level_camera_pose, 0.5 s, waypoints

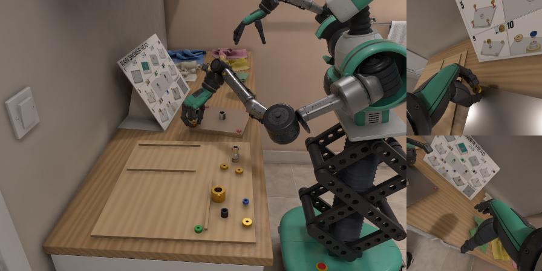R 190 386 1502, 0 100 0, -100 0 10, 96, tips 15 -12 123, 21 106 124, 4 106 125, -13 107 122, -28 104 102. L -52 587 1152, -1 100 2, 92 0 40, 22, tips 14 -28 125, 24 -65 126, 6 -63 125, -10 -40 66, -22 -39 59. Base. Camera 625, -1 49 87, 100 3 0
R548597625500600500400500510096t500500500i500500500m500500500r500500500l500500500 L487647538499600502592500540022t500500500i500500500m500500500r500500500l500500500 B500500500

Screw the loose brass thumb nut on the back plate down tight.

R548596625 L487647538500600501596500527003t502480494i499508497m500508496r500500495l501500497
